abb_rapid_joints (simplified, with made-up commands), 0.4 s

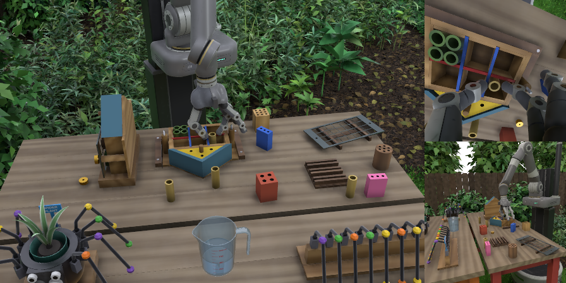R joints -6 21 -20 135 14 32 -127, 424 -71 86, 1 5 -100, 8 100 5, 28, tips 0 -28 175, 30 97 175, 0 23 177, -30 97 175. Torso joints 764. Base. Camera 1534 -568 863, -76 34 -56, 43 90 -4
MoveAbsJ [-5.7,20.9,-20.5,134.9,14.5,31.9,-127.2], v10, fine, tool0;
g_MoveTo 27.7;
Set_thumb [0.0,-27.9,175.4];
Set_index [30.3,96.8,175.3];
Set_middle [0.0,23.1,177.4];
Set_ring [-30.3,97.0,175.1];
Set_torso [764.0];
Set_base [0.0,0.0,0.0];

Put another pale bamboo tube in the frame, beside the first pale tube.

MoveAbsJ [-7.4,17.8,-22.6,133.6,9.6,36.7,-124.8], v80, fine, tool0;
g_MoveTo 45.5;
Set_thumb [0.0,-35.9,175.4];
Set_index [30.3,123.0,158.7];
Set_middle [0.0,33.1,177.4];
Set_ring [-30.3,122.9,158.6];
